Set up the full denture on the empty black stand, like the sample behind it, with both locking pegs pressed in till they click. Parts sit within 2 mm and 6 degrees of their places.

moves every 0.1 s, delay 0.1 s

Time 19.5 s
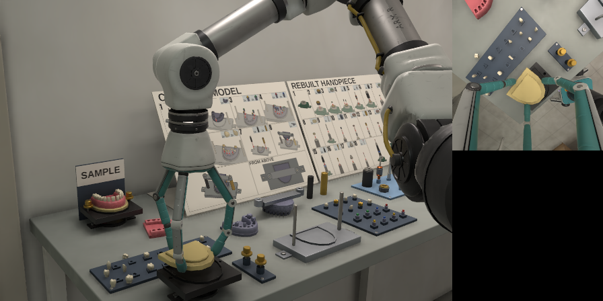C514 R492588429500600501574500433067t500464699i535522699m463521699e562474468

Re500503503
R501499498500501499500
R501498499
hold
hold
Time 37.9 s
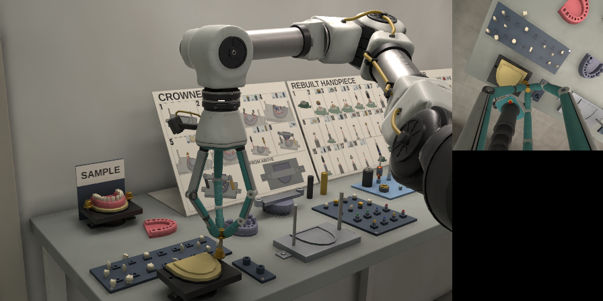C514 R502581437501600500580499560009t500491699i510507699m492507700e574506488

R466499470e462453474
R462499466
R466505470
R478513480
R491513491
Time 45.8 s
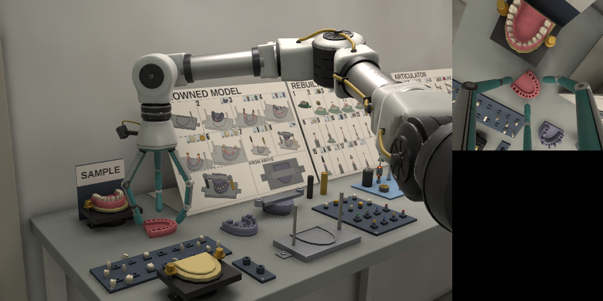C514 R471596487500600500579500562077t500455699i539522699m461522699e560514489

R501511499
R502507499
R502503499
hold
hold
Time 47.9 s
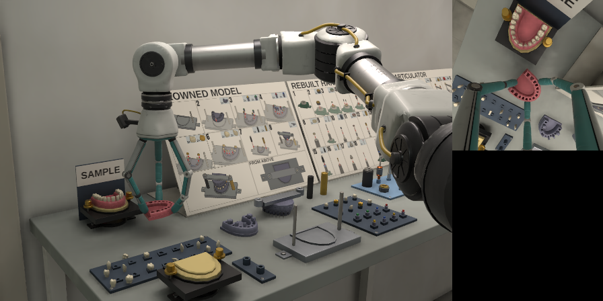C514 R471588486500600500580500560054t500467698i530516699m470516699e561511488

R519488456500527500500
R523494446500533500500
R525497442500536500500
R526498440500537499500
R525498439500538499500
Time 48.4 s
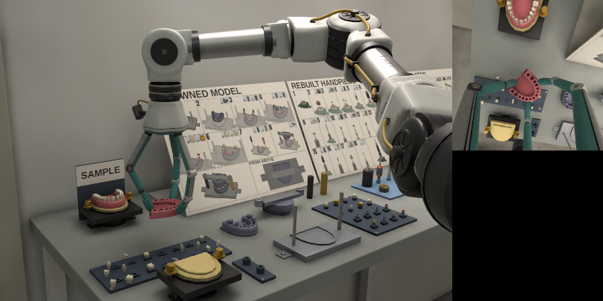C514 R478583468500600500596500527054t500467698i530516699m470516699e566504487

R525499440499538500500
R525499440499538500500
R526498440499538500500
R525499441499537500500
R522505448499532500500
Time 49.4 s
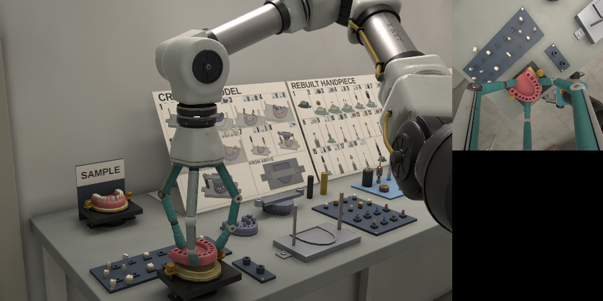C514 R494586428500600501582500442054t500467698i530516699m470516699e564484476

hold
hold
R502500498501503502500
R503502496502506503500
R503503495503507505500
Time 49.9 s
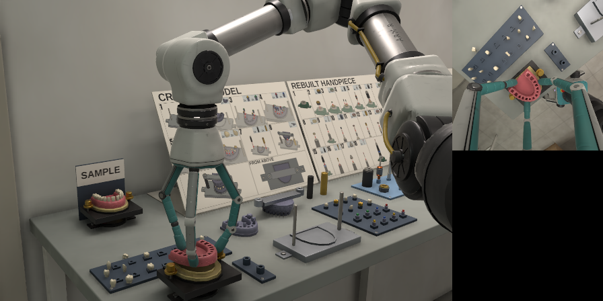C514 R494586428500600500581500441054t500467698i530516698m470516699e564484476

R503504495503507504500
R502504497502505503500
R502504498
R501504499501501501500
R501503499
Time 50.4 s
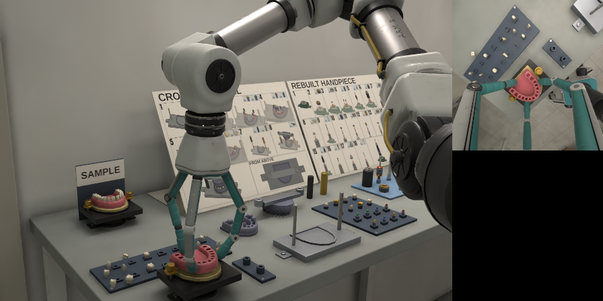C514 R495588427495600504575506435054t500467698i530516698m470516699e564481474

R501502499
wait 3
Rt500503499i495498499m505497499
Rt500501500i500500501m501500500
Rt500499500i501501500m499501500
Rt500498500i501501500m499501500
Rt500497500i502501500m498501500
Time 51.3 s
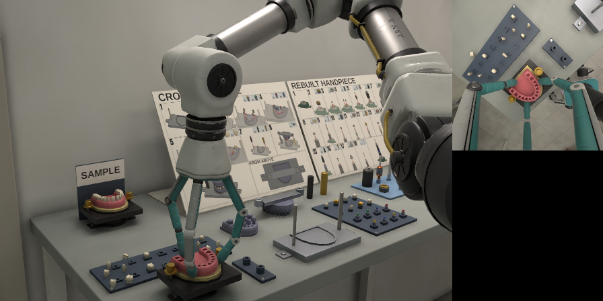C514 R495589427495600504575507435057t500467698i531517699m469517699e564481474

Rt500496500i502501500m498501500
Rt500493500i505504500m495503500
Rt500494501m496503501
Rt500496501i503503501m497503501
hold
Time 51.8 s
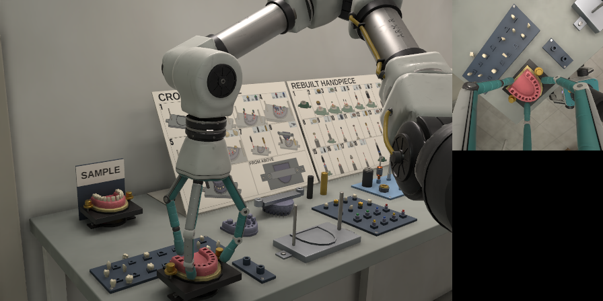C514 R495589427495600504575507435071t500458699i536520699m464520699e564481474

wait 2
R501487500500501500500t500505500i495497500m505497500
R501476503500503500500t500511500i490494500m510494500
R501472515499511500500t500512500i489494500m511494500
R502479529498520499500t500512500i489494500m511494500
R503488544497531499500t500512500i489494500m511494500
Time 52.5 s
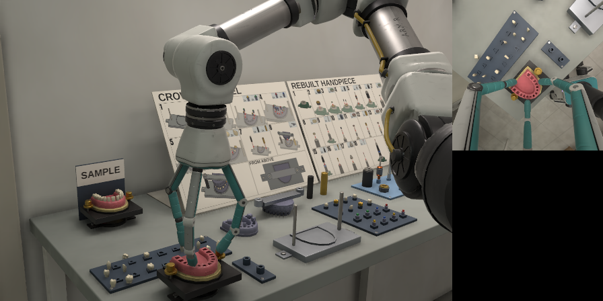C514 R495584428495600504573507432052t500468699i528516700m472516700e567480473

R503495554497537498500t500512500i489494500m511494500
R504499557497540498500t500502500i496498499m504498499
R504503555498538497500t500506498i491494497m509495497
R504510544499531498500t500500501i500499500m501499500
R503518530499521498500t500504499i495497499m505497499
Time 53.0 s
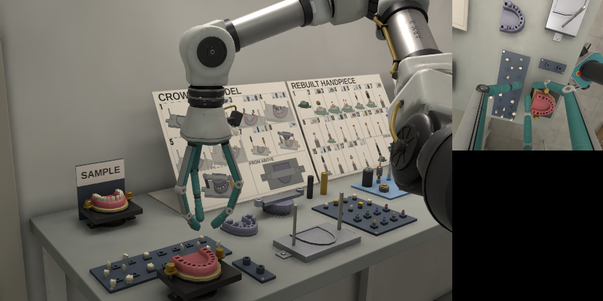C514 R496582449499600501531501405023t500481699i515509699m485509699e579482475

R502527516500512499500t500499501i501501501m498501501
R501531507t500502500i498499500m501499500
R501524501t500505498i495497498m506497498
Rt500501500i500500501m500500501
Ri503502501m497502501
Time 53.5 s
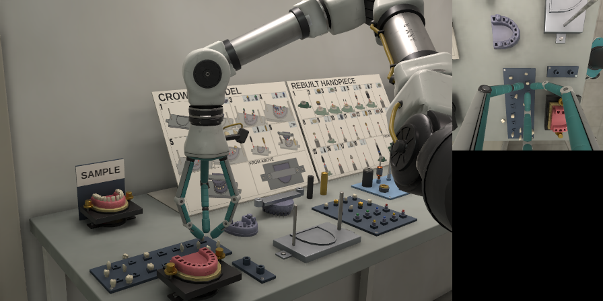C514 R497592457501600500512499401013t500485699i511506698m489506698e577484477

hold
hold
hold
R501503499
R501508499
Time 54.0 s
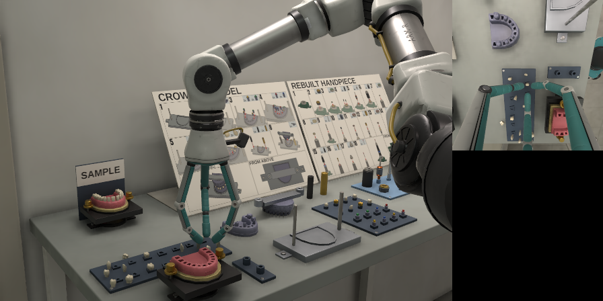C514 R497593457500600500512500401019t500484699i514508699m486508699e577484477

R501512500500501500500
R500513500
R500510500
R501506499
R501502499
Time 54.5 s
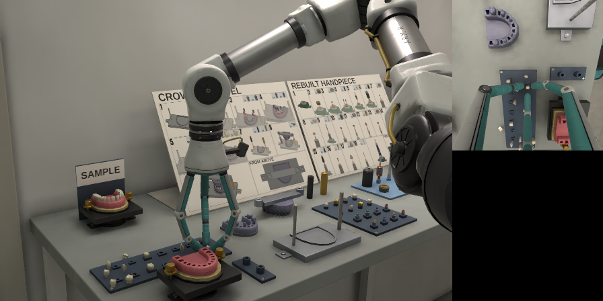C514 R497598458501600500511500401019t500484699i514508699m486508699e575486478

R501500499
hold
hold
Rt500504500i496498500m504498500
hold
Rt500504500m504498500
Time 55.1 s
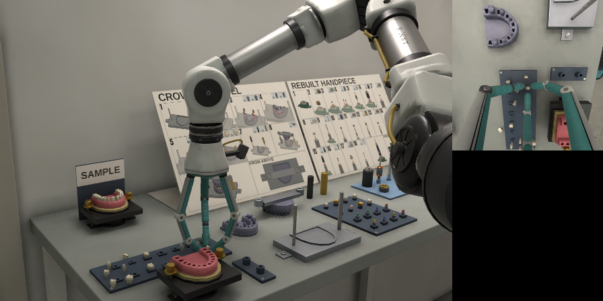C514 R497598458501600500511500401014t500487699i512507699m488507699e574486478

Rt500504500i496498500m504498500
Rt500504500m504498500
Rt500501500i501500500m504498500
Rt500499500i501500500m504498500
Rm504497500
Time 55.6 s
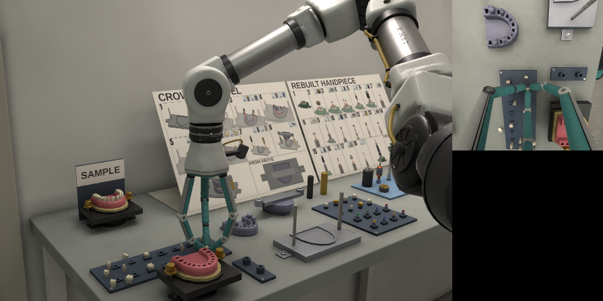C514 R497598458501600500511500401007t500490700i510506700m494504699e574486478

Rt500504499i496497499m503498499
Ri494497498m503498498
Rt500505499
hold
Rt500503499m504498498
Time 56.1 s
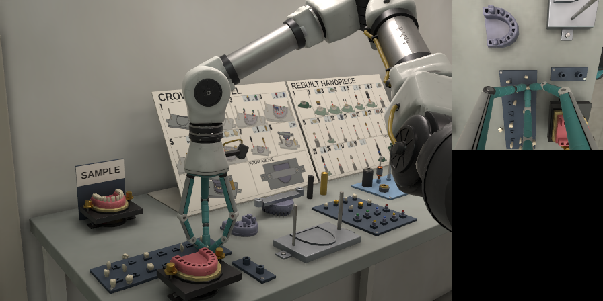C514 R497598458501600500511500401005t500491700i509506700m495503699e574486478

Ri496496498
hold
hold
R501494499
R501487499
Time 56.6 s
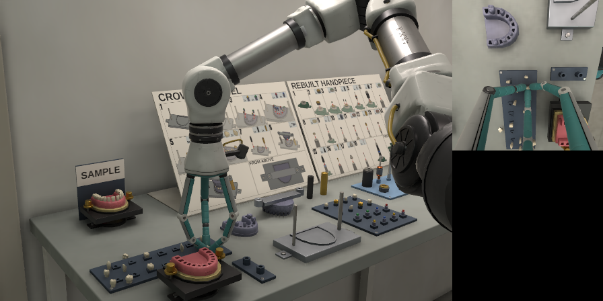C514 R497598458501600500511500401004t500490700i509505699m496503699e574486478

R501474499500499501500i495498498m502498499
R501464498500497501500
R500462496500488500500
R499467493500477500500
R498477491500465500500
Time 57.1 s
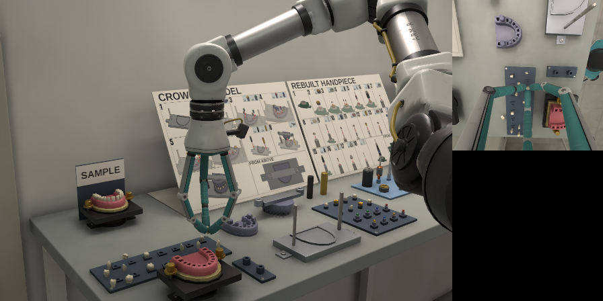C514 R497587457500600500518500402005t500490700i509506699m495503699e578483476

R498484489500456500500
R499489487500450500500
R498492486500445500500
R498495485499442500500
R498496485499440500500
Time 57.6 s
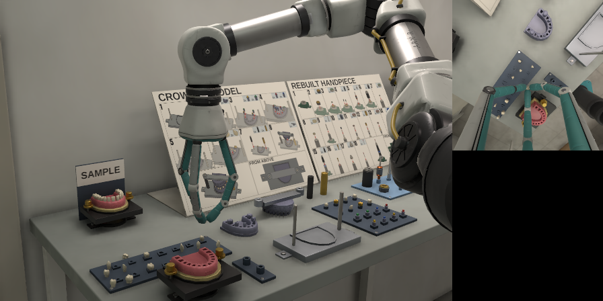C514 R495582453500600500575500434005t500490700i509506699m495503699e579489480

R497497484499438500500
R497498484500437501500
R497499483500436501500
R498499484500436501500
R498498484499436501500
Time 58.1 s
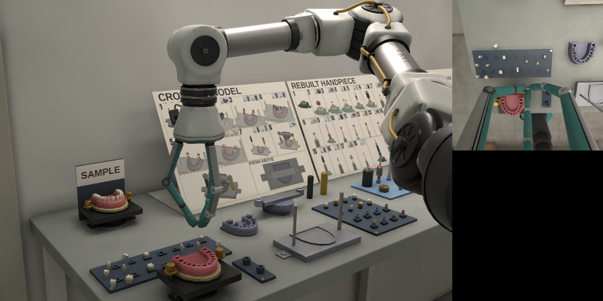C514 R494581446500600499598500519005t500490700i509506699m495503699e574501486

R497499484499436500500
R497499484499436501500
R497499484499436501500
R497498483499436501500
R497498484500436501500
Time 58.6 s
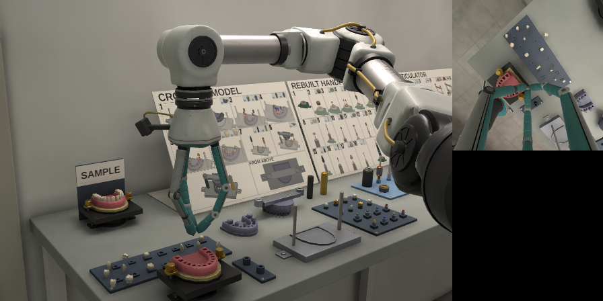C514 R492581440501600498544501590005t500490700i509506699m495503699e568512489

R497498483500436501500t500504499m504499499
R497499484499436501500
R498498484499436501500
R497499484499436501500
R497498483499435502500
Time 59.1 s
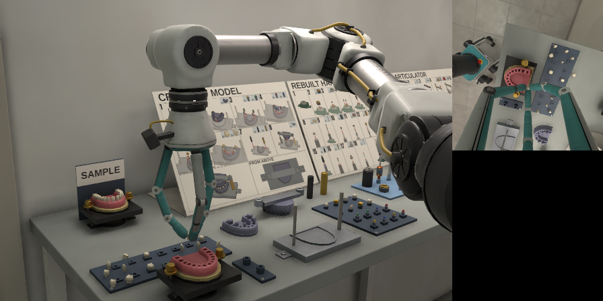C514 R491581434501600499454502589005t500491700i509506699m495504699e561512489

R497499483499435502500
R498499484499436501500
R498499484499437501500
R498499484499440501500
R498501486499445501500
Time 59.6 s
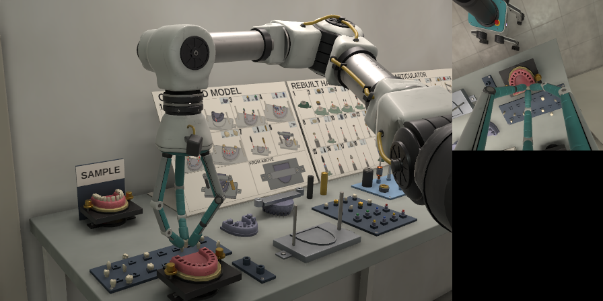C514 R489581427501600498401501517004t500491700i509506699m495504699e557508487

R499507490499461501500
R501511493499477501500
R502510496
hold
hold
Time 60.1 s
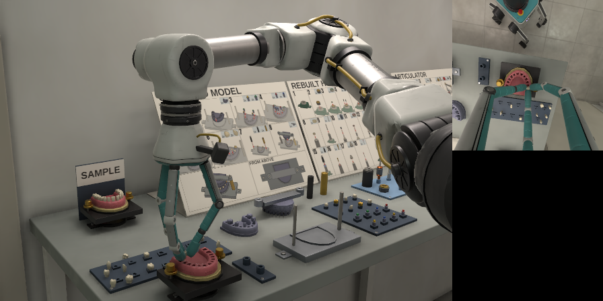C514 R489585424501600498404500472004t500491700i509506699m495504699e554508486

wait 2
R501499499
R501500499
R501501499501501500500
R501502499
R501502499
R501502499500500500500
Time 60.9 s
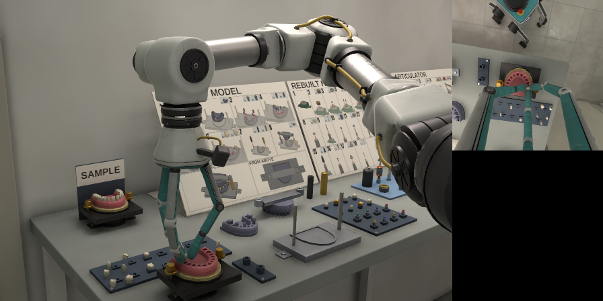C514 R489585424501600498404500473005t500491700i509506699m495504699e554508486

R501501499
hold
hold
Rt500502499i497498499m503498499
Rt500501500i499499500m501499500
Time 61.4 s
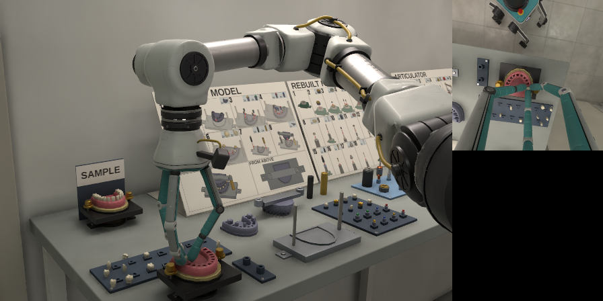C514 R489586424501600498404500473004t500491700i509506699m495504699e553508486

Rt500499500i501500500m499500500
Ri501501500m499501500
Rt500498500i502501500m498501500
Rt500497500m498502500
Rt500494500i504502500m494503500
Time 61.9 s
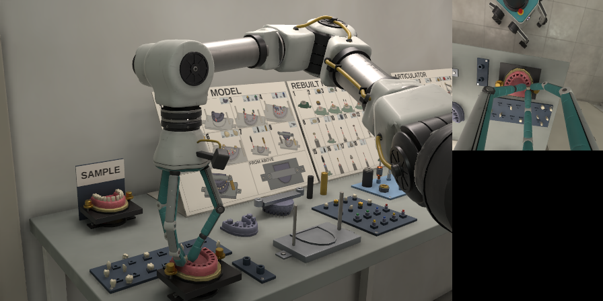C514 R489586424501600498404500473008t500490700i511507700m494505699e553508486

Rt500496500i503501500m494503500
Ri501500500m494502500
Ri500499500m495502501
Rm496501501
Rm497501501
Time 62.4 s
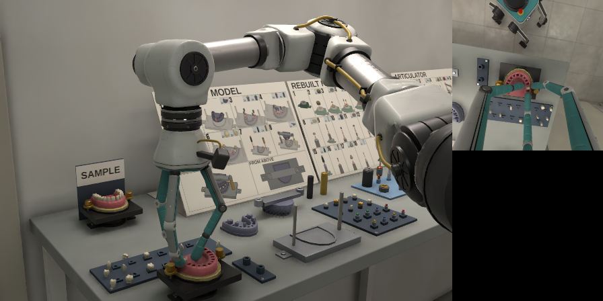C514 R489586424501600498404500473018t500484700i514508700m487507699e553508486

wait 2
R501489499m497502501
R501480499
R501480499m499500500
Rm502499500
hold
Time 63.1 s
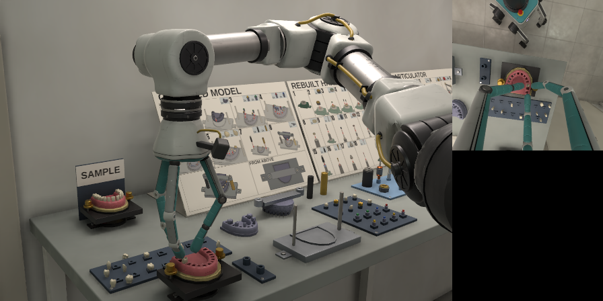C514 R489582424501600498404500473021t500484700i514508700m484509700e554507486

hold
R501498498
hold
Re502497499
Re505485495
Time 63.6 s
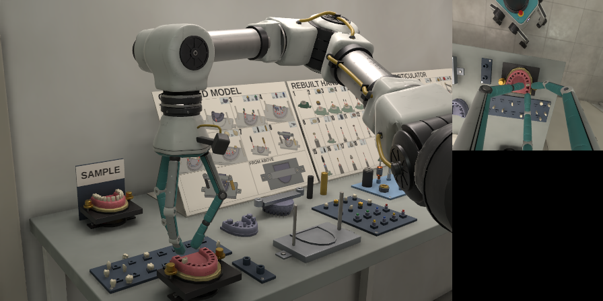C514 R489581424501600498404500473019t500484700i514508700m486508700e554506486

Re508472490
Re510462485
R501499499e511458481
Re510456478
Re509456474
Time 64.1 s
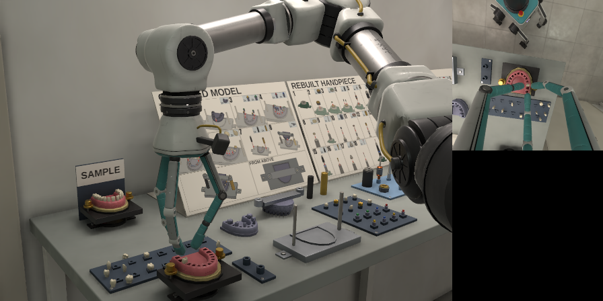C514 R489581424501600498404501473019t500484700i514508700m486508700e557494481

Re508456471
Re507460470
Re505472478
hold
hold
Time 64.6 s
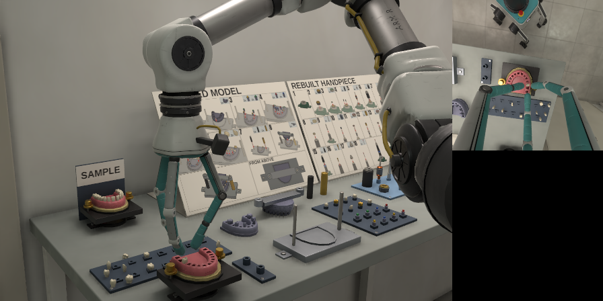C514 R489581424501600498404501473019t500484700i514508700m486508700e560475468

hold
R503498519500522500500e511520520
R505498539501544499500e523524525
R507499556501561499500e531517519
R508500561502566499500e530500503
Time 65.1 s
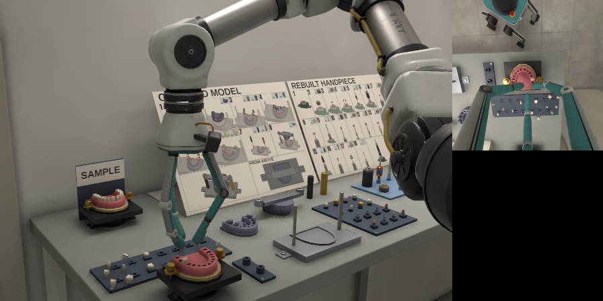C514 R490581431501600498400501502019t500484700i514508700m486508700e563478471

R508499560502567499500e526488492
R508498560502568499500e522487490
R508498559502567500500e519495497
R508501557502564500500e513498498
R506508547502553500500e505499499
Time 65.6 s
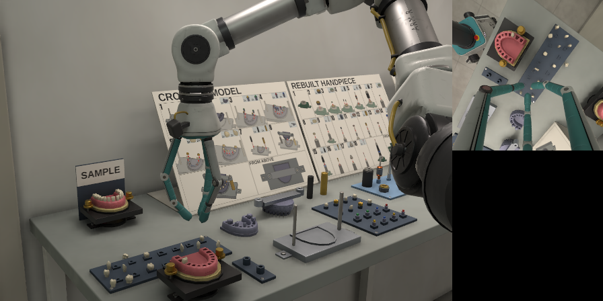C514 R493581457500600499445501584019t500484700i514508700m486508700e575476470

R505517536501541500500e496499499
R503527521501524500500
R502533509501512500500
R502526502
hold
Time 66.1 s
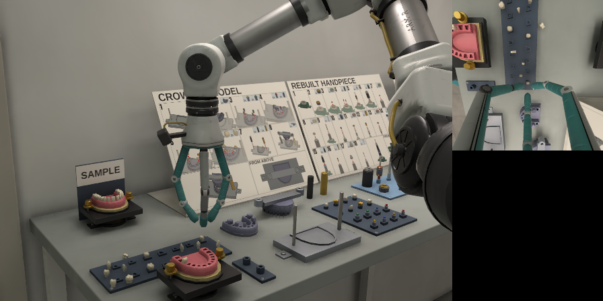C514 R494591469500600499489501599019t500484700i514508700m486508700e575476470

hold
hold
hold
hold
R501504499
R501508499
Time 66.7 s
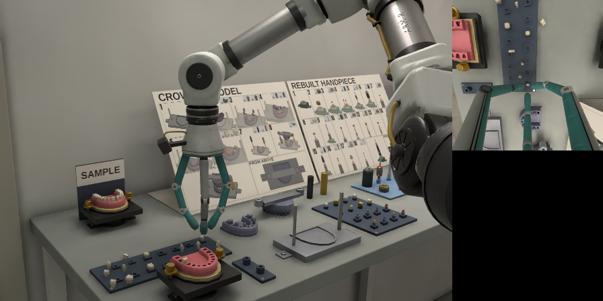C514 R494593469500600500489500599019t500484700i514508700m486508700e574477471

R501512499
R501512499
R501509499
R501506499
hold
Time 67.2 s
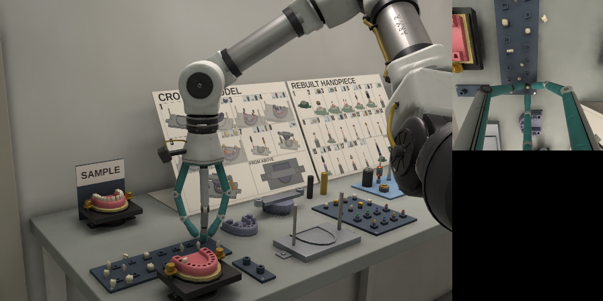C514 R494597469500600500489500599019t500484700i514508700m486508700e572479473

hold
R501499499
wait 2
Rt500505500i495497500m505497500
hold
Rt500505500i495497500m505497500
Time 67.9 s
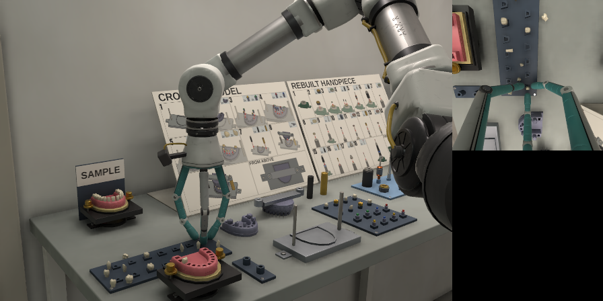C514 R494598469500600500489500599016t500486700i513507700m487507700e571479473

Rt500505500i495497500m505497500
Rt500501500i499499500m505497500
Rm505497499
Rt500505498i494496497m504498498
Rt500506498i493496497
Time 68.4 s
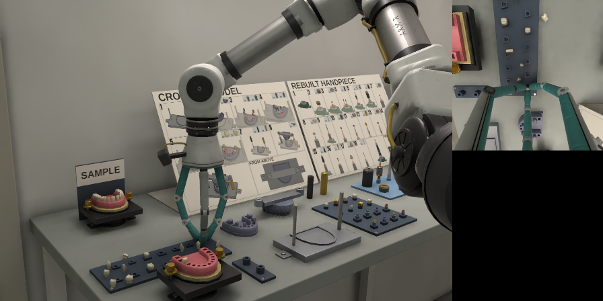C514 R494598469500600500489500599006t500489700i509505700m494503700e571479473

hold
Rm504498498
hold
hold
R501494499
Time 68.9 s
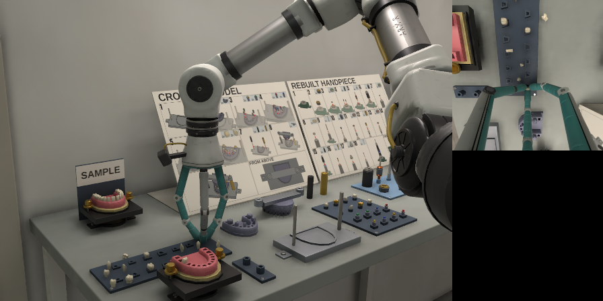C514 R494598469500600500489500599004t500491700i508505700m494503699e571479473

R501487499
R501474499
R501463497500501500500
R501459491500505500500i495495498e513494495
R500461482500511500500e510495495
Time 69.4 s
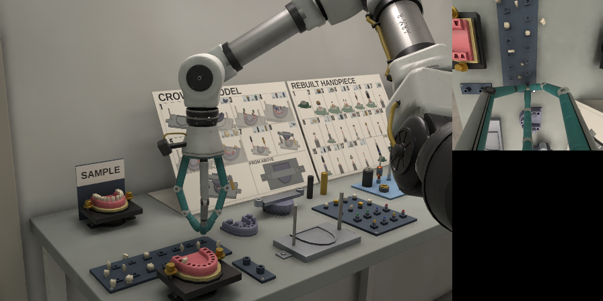C514 R494592469500600500489500599005t500491700i508506700m494504699e574477471

R500472466500521500500e503500499
R499483452501531499500e495503502
R498492440501539499500e486503503
R498496434501543499500e478499499
R498498431501545500500e473497496
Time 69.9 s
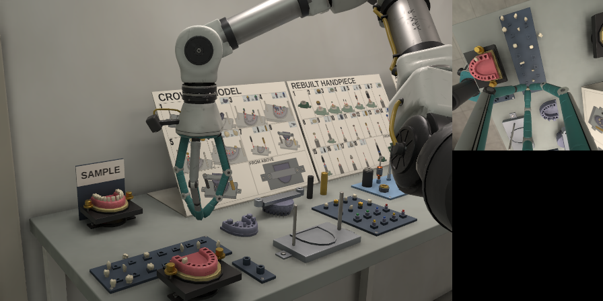C514 R494581455501600501521499598004t500491700i509505700m494504699e575475470

R498499430501546500500e469498496
R498500432501545500500e466501497
R498501439501541500500e464505499
R498506457500529501500e471511505
R499510477500516501500e481513508
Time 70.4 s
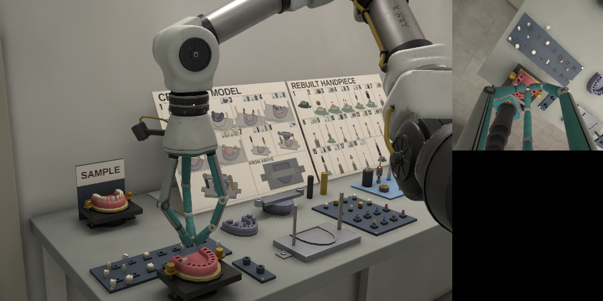C514 R492581427502600503575497566004t500491700i509505700m494504699e562473466

R500510492499507501500
hold
Ri496499499m503498499
Rt500501501i499500501m501500501
Rt500503501i496499501m503498501
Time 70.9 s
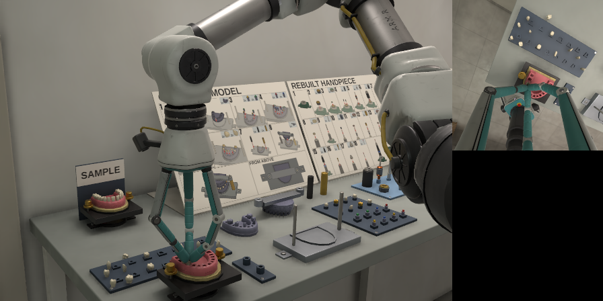C514 R491585422502600502584498554000t500493699i506503699m495503699e557476468

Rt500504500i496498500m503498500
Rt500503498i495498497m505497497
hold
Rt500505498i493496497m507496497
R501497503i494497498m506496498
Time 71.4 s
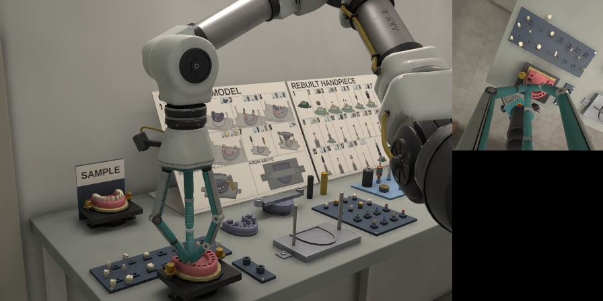C514 R492585422501600502584498555000t500494699i506503699m496503699e557476468

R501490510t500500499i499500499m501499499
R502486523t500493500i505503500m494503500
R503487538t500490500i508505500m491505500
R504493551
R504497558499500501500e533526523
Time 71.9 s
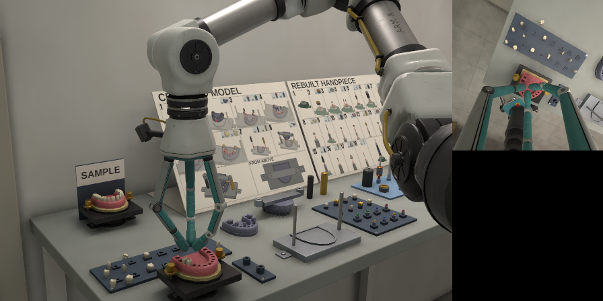C514 R492582428501600502584498555010t500487699i510505699m491505699e563478471

R504499560
R504499560
R504499559
R503500559
R503503552500500500500
